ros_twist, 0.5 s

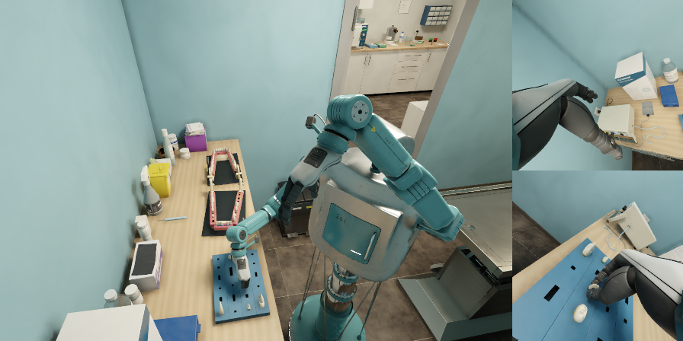R 428 -260 40, 0 0 -100, 60 80 0, 1, tips 15 35 125, 16 57 126, 7 44 69. L 485 -5 693, 8 0 -100, -100 0 -8, 96, tips 15 12 123, 21 -106 124, 4 -106 125. Base. Camera 873 234 1108, -59 -56 -58, -69 73 -1

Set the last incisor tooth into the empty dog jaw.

right_twist: {linear: {x: -0.035, y: -0.071, z: 0.106}, angular: {x: 0.00, y: 0.00, z: -0.04}}
right_gripper: {position: 0.000}
right_thumb: {thumb_x: 0.000, thumb_y: 0.000, thumb_z: 0.000}
right_index: {index_x: 0.000, index_y: 0.000, index_z: 0.000}
right_middle: {middle_x: 0.000, middle_y: 0.000, middle_z: 0.000}
left_twist: {linear: {x: 0.000, y: 0.000, z: 0.000}, angular: {x: 0.00, y: 0.00, z: 0.00}}
left_gripper: {position: 0.096}
left_thumb: {thumb_x: 0.000, thumb_y: 0.000, thumb_z: 0.000}
left_index: {index_x: 0.000, index_y: 0.000, index_z: 0.000}
left_middle: {middle_x: 0.000, middle_y: 0.000, middle_z: 0.000}
cmd_vel: {linear: {x: 0.000, y: 0.000}, angular: {z: 0.000}}
